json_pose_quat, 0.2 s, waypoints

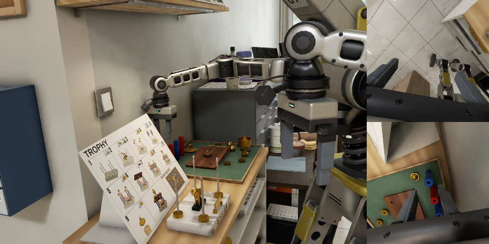R 511 -418 154, 0 0 -100, 80 -60 0, 39. L 342 344 305, 0 0 -100, 0 -100 0, 110. Base. Camera 629 843 535, -15 -96 -25, -98 17 -6
{"right": {"position": [0.511, -0.418, 0.154], "rotation": [0.002, -0.893, -0.449, 0.002], "gripper": 0.039}, "left": {"position": [0.342, 0.344, 0.305], "rotation": [0.000, 1.000, 0.001, 0.000], "gripper": 0.110}, "base": [0.000, 0.000, 0.000]}

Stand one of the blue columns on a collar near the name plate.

{"right": {"position": [0.513, -0.421, 0.146], "rotation": [0.000, -0.894, -0.449, 0.000]}}
